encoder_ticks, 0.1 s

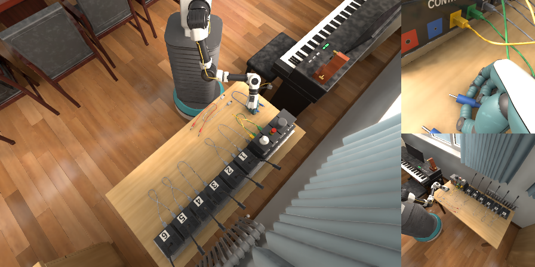R joints 13 17 85 -27 -85 117, 465 -471 -4, 42 -15 -90, -33 -94 0, 3, tips 18 33 106, 18 58 108, 7 44 74, -10 40 66, -21 39 59. Torso joints 325. Base. Camera 151 -1120 1199, -4 34 -94, 99 12 0
2191,2237,3016,1743,1081,3380,3,18,33,106,18,58,108,7,44,74,-10,40,66,-21,39,59,325,0,0,2048

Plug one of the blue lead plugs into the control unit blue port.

2192,2237,3018,1744,1078,3377,2,17,35,106,18,55,108,7,44,74,-10,40,66,-21,39,59,325,0,0,2048
